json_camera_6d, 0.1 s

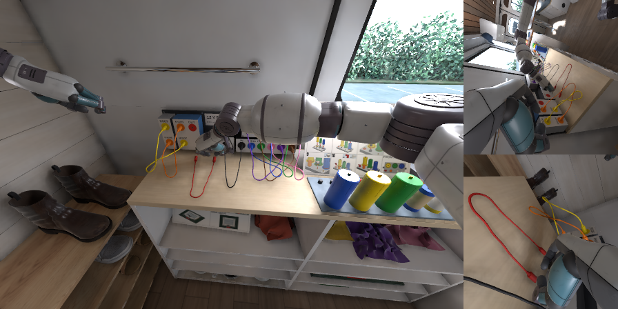R -87 1 714, 15 44 89, -99 1 16, 6, tips 24 38 131, 27 76 133, 9 54 92. L -438 -139 492, 5 24 97, -100 -5 6, 13, tips 24 -35 133, 26 -82 135, 9 -54 93. Base. Head 0 35. Camera 454, 0 -81 -58
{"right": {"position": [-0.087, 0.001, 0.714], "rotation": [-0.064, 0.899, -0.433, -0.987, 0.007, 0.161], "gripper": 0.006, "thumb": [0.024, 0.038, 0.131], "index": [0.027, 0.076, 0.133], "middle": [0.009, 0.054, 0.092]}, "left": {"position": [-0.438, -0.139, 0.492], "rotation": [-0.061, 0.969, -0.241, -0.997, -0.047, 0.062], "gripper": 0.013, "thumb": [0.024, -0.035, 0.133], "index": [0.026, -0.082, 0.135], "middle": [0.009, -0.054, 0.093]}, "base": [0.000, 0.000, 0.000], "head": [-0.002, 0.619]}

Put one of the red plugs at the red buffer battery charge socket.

{"right": {"position": [-0.083, 0.002, 0.720], "rotation": [-0.097, 0.899, -0.427, -0.990, -0.042, 0.137], "gripper": 0.013, "thumb": [0.024, 0.034, 0.134], "index": [0.026, 0.082, 0.135], "middle": [0.009, 0.054, 0.093]}, "left": {"position": [-0.438, -0.139, 0.492], "rotation": [-0.061, 0.969, -0.241, -0.997, -0.047, 0.062], "gripper": 0.013, "thumb": [0.025, -0.035, 0.133], "index": [0.026, -0.082, 0.135], "middle": [0.009, -0.054, 0.092]}, "base": [0.000, 0.000, 0.000], "head": [-0.001, 0.620]}
